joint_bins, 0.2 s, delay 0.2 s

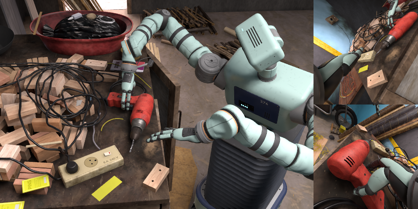R joints 94 126 -67 121 136 -61 6, 467 -386 34, 1 0 -100, 89 46 1, 64, tips 13 4 105, 17 80 106, 3 81 105. L joints 113 42 -53 80 113 -77 26, 618 -54 112, 9 -17 -98, -46 87 -19, 25, tips 47 -87 63, 23 -120 81, 4 -129 86. Torso joints 91. Camera 1201 320 861, -61 -47 -64, -63 78 2

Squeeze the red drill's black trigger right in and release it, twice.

128 129 128 128 128 128 127 212 128 123 128 128 131 128 128 131 128 128 128 128 128 128 128 129 77 128 128 128 128 128 128 128 128 128 128
